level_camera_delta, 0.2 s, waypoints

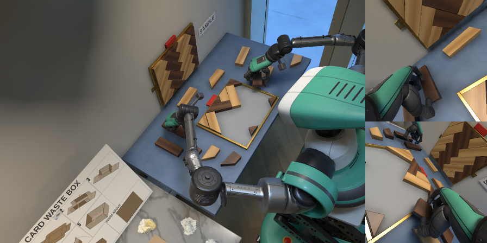R 184 1134 1009, 0 100 0, -100 0 6, 23, tips 17 21 107, 17 72 108, 6 45 62, -10 42 56, -22 41 51. L -176 1157 790, 8 100 -5, 81 -9 -57, 30, tips 16 -16 107, 16 -78 108, 6 -43 74, -10 -40 66, -21 -39 59. Base. Camera 1990, -12 81 58, 99 14 0

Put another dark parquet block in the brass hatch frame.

R469501497500567500485t501518493i503483493m500500500r500500500l500500501 L500501500500499500500t500499500i500500500m500500500l500500500 B500500500
